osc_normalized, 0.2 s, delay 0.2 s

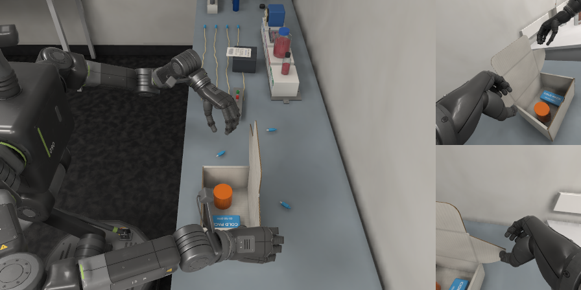R 645 -280 248, 25 56 -79, 97 -14 21, 34, tips 15 22 124, 21 71 126, 4 71 125, -13 72 122, -27 72 109. L 549 69 256, 15 -37 -92, -82 47 -32, 34, tips 15 -22 125, 21 -72 126, 4 -71 125, -12 -72 122, -28 -75 109. Base. Camera 547 -732 1018, -1 69 -72, 100 1 0

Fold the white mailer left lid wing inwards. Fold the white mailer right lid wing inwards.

[0.002, 0.001, -0.001, 0.000, 0.000, 0.000, 0.37, 0.000, 0.000, 0.000, 0.000, 0.000, 0.000, 0.003, -0.007, -0.003, 0.000, 0.000, 0.000, 0.000, 0.000, 0.000, 0.234, 0.143, -0.038, -0.178, 0.092, 0.309, 0.39, 0.000, -0.008, 0.000, 0.000, 0.000, 0.000, 0.000, 0.000, 0.000, 0.000, 0.000, 0.000, 0.000, 0.000, 0.000, 0.000, 0.000, 0.000]
